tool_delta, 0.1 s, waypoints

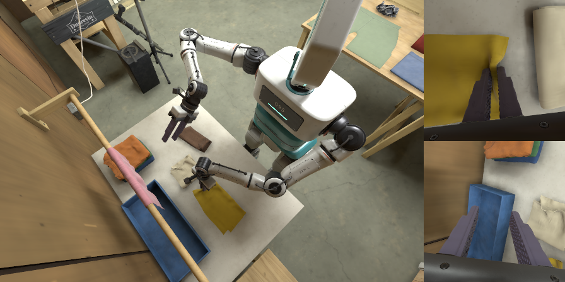R -220 862 418, -54 70 -46, 53 71 46, 50. L -87 1137 258, -7 99 -14, -66 6 75, 11. Base. Camera 1152, -3 91 42, 100 4 0

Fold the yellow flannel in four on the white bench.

R500501500500500500500 L500495503501499501497 B500500500
